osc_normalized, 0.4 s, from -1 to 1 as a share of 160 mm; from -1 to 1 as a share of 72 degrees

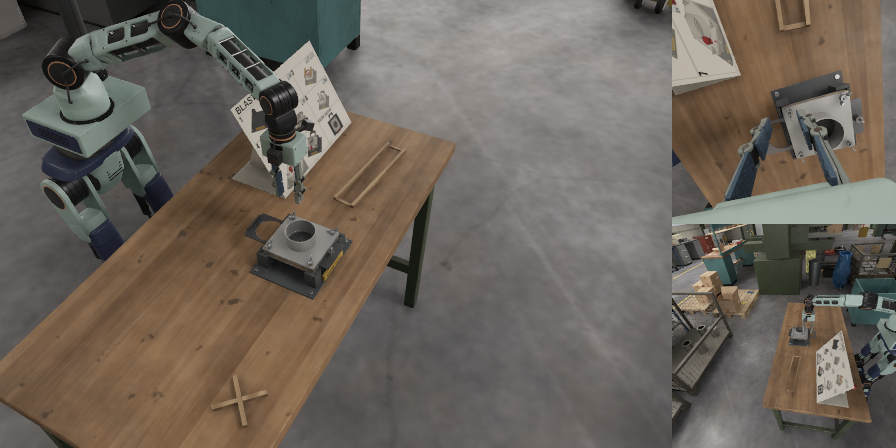R 681 23 153, 0 2 -100, 100 -2 0, 46. Base. Camera 1295 -865 1140, -33 61 -72, 89 47 -1

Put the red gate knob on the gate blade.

[-0.323, 0.375, 0.323, 0.095, 0.003, 0.004, 0.33, 0.000, 0.000, 0.000]
